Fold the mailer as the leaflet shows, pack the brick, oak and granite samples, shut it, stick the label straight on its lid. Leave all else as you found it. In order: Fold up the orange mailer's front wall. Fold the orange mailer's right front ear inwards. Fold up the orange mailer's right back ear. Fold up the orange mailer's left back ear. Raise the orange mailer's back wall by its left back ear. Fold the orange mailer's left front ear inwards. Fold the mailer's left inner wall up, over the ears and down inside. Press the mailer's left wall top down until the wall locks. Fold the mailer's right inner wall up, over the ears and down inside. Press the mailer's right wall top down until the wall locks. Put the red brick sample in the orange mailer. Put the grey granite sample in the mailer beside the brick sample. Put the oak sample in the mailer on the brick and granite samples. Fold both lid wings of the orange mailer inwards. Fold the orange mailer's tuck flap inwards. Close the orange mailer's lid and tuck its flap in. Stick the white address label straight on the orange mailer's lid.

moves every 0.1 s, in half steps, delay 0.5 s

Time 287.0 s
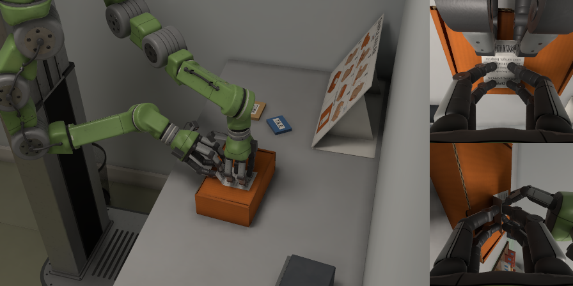C540 R495785563582547468543412483001t518490647i518507646m482507646r482490647e371751560 L509790557501600500536500593017t519517646i518484646m482484646r482517646e459720616

Rt500499500i500499500m500500501
Rt500505499i500492497m500493498r500508498
R502500500t500510498i500486495m500486495r500514496 Li500494502r500500502
Rt500512496i500484493m500484493r500518494
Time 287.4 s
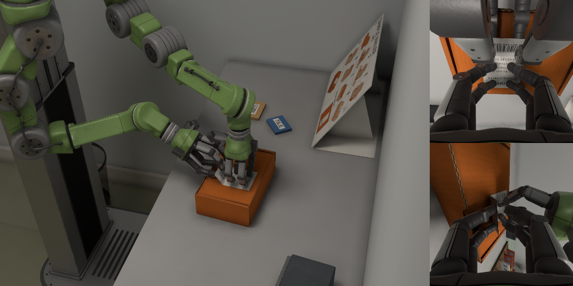C540 R495784563583546468543411483017t518482646i518515646m482514646r482483646e371751560 L509790557501600500536500593017t519517647i518484646m482484646r482517646e459720615

Rt500509497i500491496m500491496r500514495 Lt499501501m500497502
Rt500505498i500498500m500498500r500509497 Li500493502
R502494500t500503500i500502503m500502502r500505499
Rt500501500i500504502m500504502r500503499
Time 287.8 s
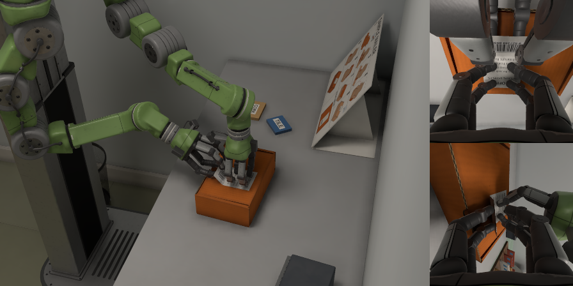C540 R495784563583546468543411483015t518481646i518512645m482513646r482482646e371751560 L509790557501600499536500593017t519517647i518484646m482484646r482517646e459720616

Ri500503502m500502502r500502500 Lm500497502r500501502
Rt500501500m500503502
R500498502i500502501r500501500
Rt500501500 Li500494502r500502502
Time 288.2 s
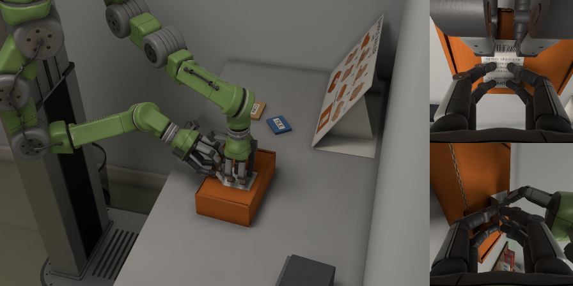C540 R496785563583547468543411483002t518486645i518504642m482504643r482487645e371751560 L509789557502600499536500593017t518516647i518484646m482483646r482517646e459720616

R498498502t500501500i500501500m500500499r500501500 Lt500502501m500496502
R496498502t500501499i500499499m500499499 Lt500502500r500502501
R494496502t500500499i500500499m500500499r500500499
R492496504t500502499i500499500m500499500r500502499
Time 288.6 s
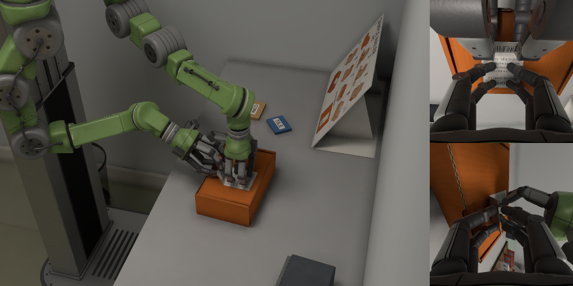C540 R495784563583546468543411483006t518485646i518507645m482508645r482486647e371751560 L509789557502600499536500593018t518516647i518483647m482483647r482517647e459720616

R488494506t500502498i500501500m500501500r500502498 Lt500502501
R484492506t500501498i500503500m500503500r500501498 Li500493502m500495502
R482492508t500496498i500513501m500513501r500497497 Lr500502502
R478492508t500496498i500514502m500514502r500498497
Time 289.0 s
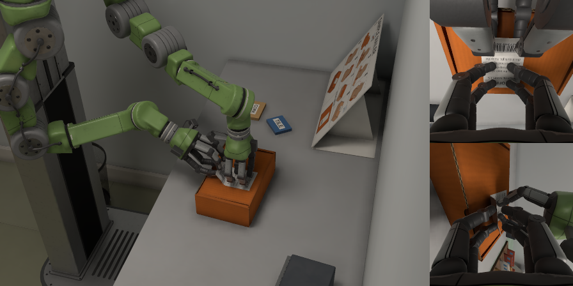C540 R495784564583546468543411483009t518483647i518507644m482508645r482484648e370751559 L509789557502600499536500593018t518517647i518483647m482484646r482517646e459720616

R480492508i500512502r500500496 L496530506
Rt500500499m500506501 Lm500494503
Rt500502501r500505495
Rr500501500 Lm500493503
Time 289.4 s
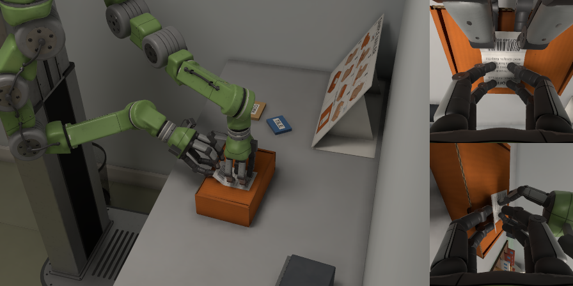C540 R493784564583546468543411483016t518476648i518509644m482509644r482477649e369750558 L509790557501600499536500593019t519517646i518483646m482484646r482517646e459720616

Ri500501500m500501500 Lr500504502
Rr500500502 Li500495502
R504502496m500501500 Lm500492503
R506504496 Lr500505502
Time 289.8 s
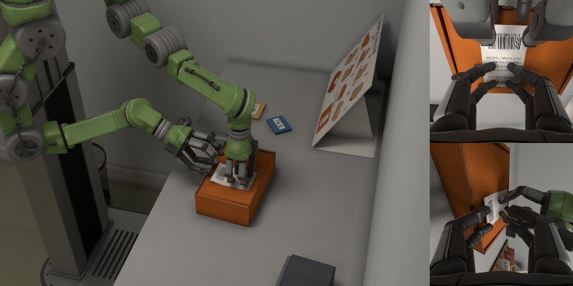C540 R490782565583546468543411483032t518474646i518522646m482522646r482476645e367749557 L509790557501600499536500593019t519517646i518482646m482484646r482516647e459720615

R506504496
Lm500491503
Lr500506502
R502502500 Li500496502
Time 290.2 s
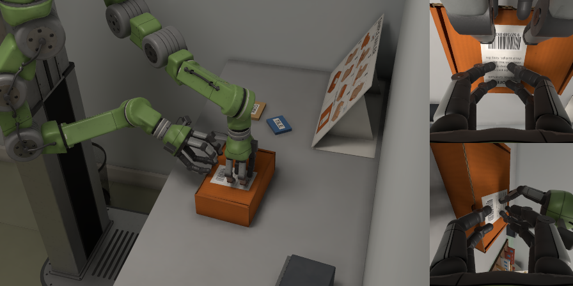C540 R490782565583546468543411483031t518476647i518523646m482523646r482476646e367749557 L509790557502600499536500593019t519517647i518482646m482484646r482516647e459720616

Lt499502501m500490503
R486498506 L494522508
R466494512 L494512510502500504500
R448486504500508502500 L494500510502500502500m500490503r500507501
R434474487500520502500 L492488510502500500500r500507501
R438466470500530500500 L488478510i500497502r500507501
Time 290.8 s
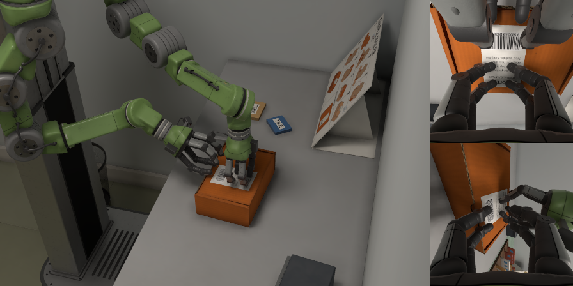C540 R491783565583546468543411483031t518476647i518523646m482524646r482476647e367749557 L509790557502600499536500593019t519517646i518482646m482484646r482516647e459720616

R452466458500536498500t500499500i500502500m500501500r500499500 L480472512502500502500t501499500i500499501r500503500
R460468452500536500500t500493500i500507500m500507500r500493500 L466480516502500504500t501498499i500502499m500502499r500498499
R464470450498536500500t500488500i500513500m500512500r500488500 L454494520i500504498m500507498r500495499
R470474456498532500500t500484500i500516500m500516500r500484500 L458506520m500507498r500495499e472520522
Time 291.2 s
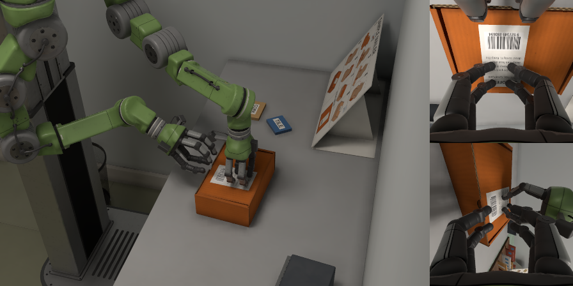C540 R484782566582547467544412482031t518476647i518523646m482524646r482476647e364748553 L509789557501600499537500593021t518518647i518481647m482482647r482516647e458721617

R474478464498528500500t500483500i500518500m500518500r500482500 L468514514m500505499e480520516
R482484476500520500500 L482518508502500502500e492512506
R490490484500512500500 L494520504502500504500e502504498
R494496492 L500520502e506504496
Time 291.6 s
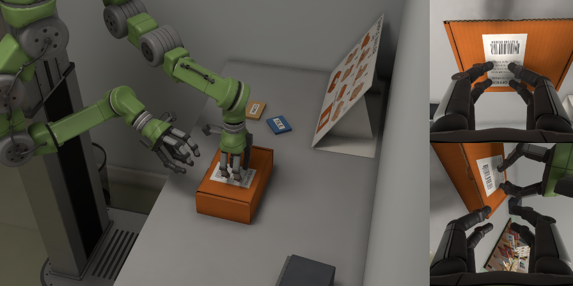C540 R472774555570548447538412471039t518472647i518527646m482527646r482473647e362745548 L504785560500600500537500593022t518518647i518480648m482476648r482522648e453721621

R496498498498504500500 L500518502e502506498
Re504502500 L498516504500500498500i500501500e496512504
R500500502500500500500 L496516504498500494500
L496516504498500494500
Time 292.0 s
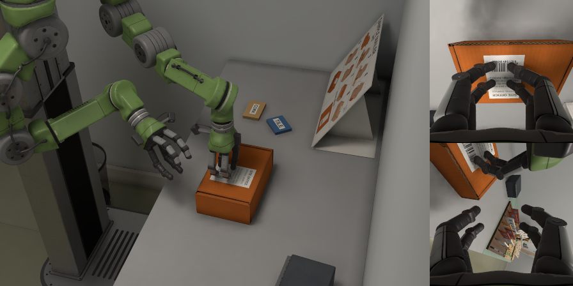C540 R467770548561547437532412465074t518454647i518545647m482545647r482455647e363745549 L498787562500600500537500593019t519517646i518482647m482482647r482518647e451724623

L498514504498500496500m500499500
L498504504500500500500
L500490506502500504500t500502500i500498500m500497500r500501500
L512458508502500506500t500509500i500491500m500492500r500508500
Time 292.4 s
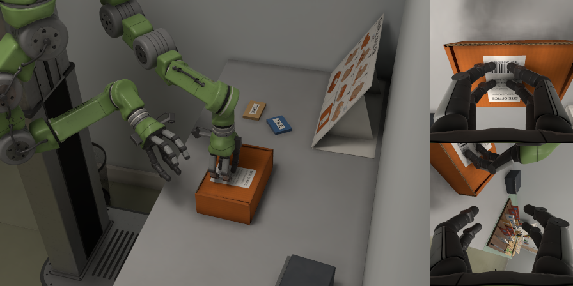C540 R466769547559547434531412465078t518453647i518547646m482547647r482453647e363745550 L498790562500600500537500593019t519517646i518482647m482483646r482517646e451725622

L526426512502500504500t500513500i500486500m500487500r500513500
L538428534t500516500i500483500m500484500r500517500
L546446558t500517500i500482500m500482500r500518500
L549468574t500517500i500482500m500482500r500518500
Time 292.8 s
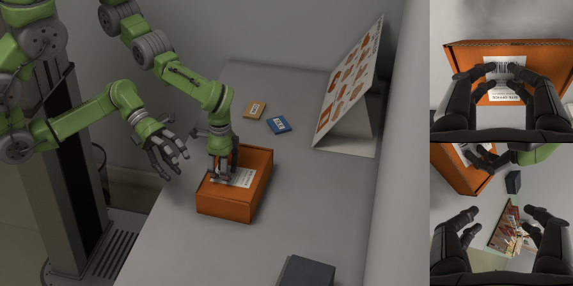C540 R466769547559547435531412465078t518453647i518547646m482547647r482453647e363745550 L498790562504600498537500593018t519517646i518483646m482483646r482517647e449727624

L551478580t500517500i500482500m500481500r500518500
L549486584t500513500i500486500m500486500r500514500
L549488582
L549488582
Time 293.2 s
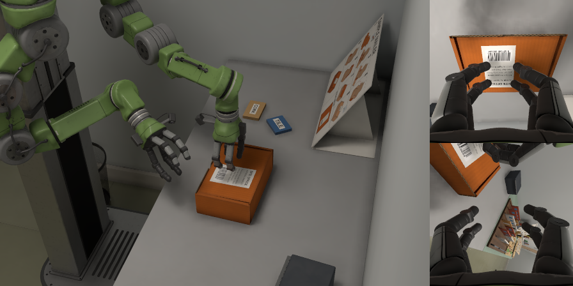C540 R467770547559547435531412465078t518453647i518547646m482547647r482453647e363745550 L504777567501600500537500593049t519533646i518468647m482468647r482532647e453720626

L547488578
L539488568
L532490556
L522492540
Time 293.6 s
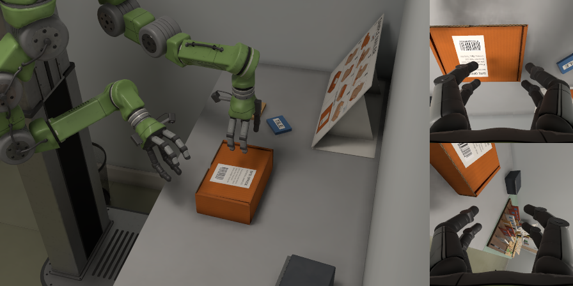C540 R467770547559547435531412465078t518453647i518547646m482547647r482453647e363745550 L514773581500600499537500593086t519551647i518450647m482449647r482550647e455720632

L514494526
L506496514
hold
hold
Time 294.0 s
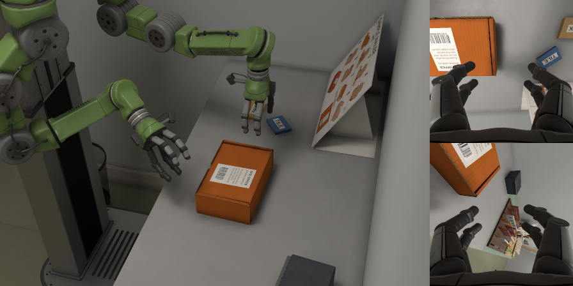C540 R467770547559547435531412465078t518453647i518547646m482547647r482453647e363745550 L525770599500600499537501593092t519554647i518446647m482447647r482553647e460720639

L498500500
hold
R498498502
R494496504 L498500500
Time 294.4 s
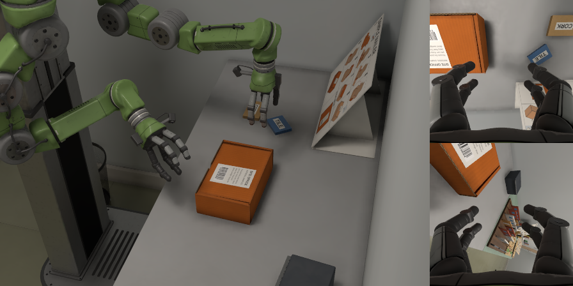C540 R467770547559547435531412465078t518453647i518547646m482547647r482453647e363745550 L528770604500600500537500593092t519554647i518446647m482447647r482553647e460719640

R494496504
hold
hold
hold
hold
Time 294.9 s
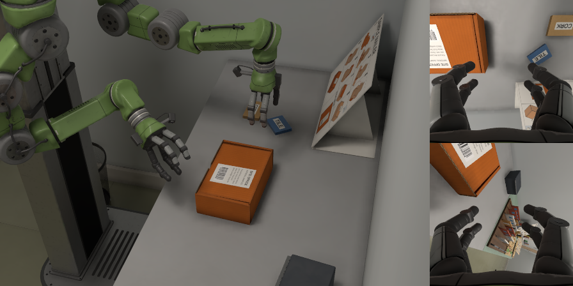C540 R466769547559547435531412465078t518453647i518547646m482547647r482453647e363745550 L528770604500600500537500593092t519554647i518446647m482447647r482553647e461719640

hold
hold
hold
hold
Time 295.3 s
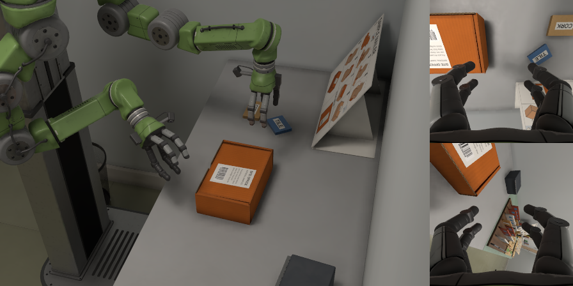C540 R466769547559547435531412465078t518453647i518547646m482547647r482453647e363745549 L528770604500600500537500593092t519554647i518446647m482447647r482553647e461719640

hold
hold
hold
hold
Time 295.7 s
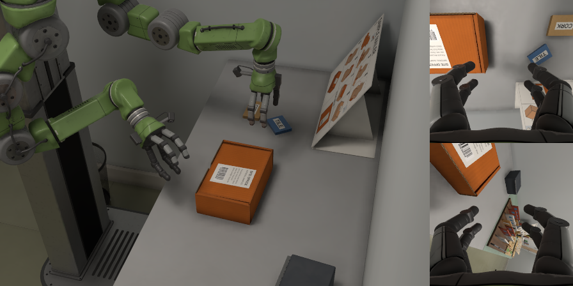C540 R466769547559547435531412465078t518453647i518547646m482547647r482453647e363745549 L528770604500600500537500593092t519554647i518446647m482447647r482553647e461719640

done
